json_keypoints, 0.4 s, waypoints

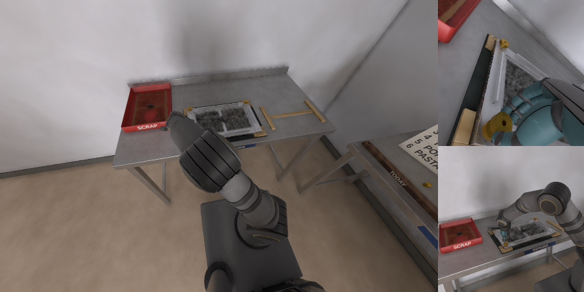R 507 185 69, 1 1 -100, 91 -42 0, 19, tips 13 22 104, 19 55 105, 5 53 105. Base. Head -12 54. Camera 11 145 630, 57 -12 -81, -20 -98 0
{"arm": {"points": [506.7, 184.5, 189.0, 489.5, 193.3, 69.0, 525.2, 176.8, 69.1], "thumb": [12.7, 22.1, 104.5], "index": [19.5, 55.3, 104.9], "middle": [5.4, 52.9, 105.0]}, "base": [0.0, 0.0, 0.000], "head": [-0.202, 0.950]}

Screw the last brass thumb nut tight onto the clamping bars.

{"arm": {"points": [508.4, 21.2, 188.5, 495.9, 23.7, 68.6, 520.3, 20.3, 68.5], "thumb": [13.7, 34.1, 101.5], "index": [18.8, 50.1, 103.6], "middle": [4.7, 47.6, 103.2]}, "head": [-0.203, 0.949]}
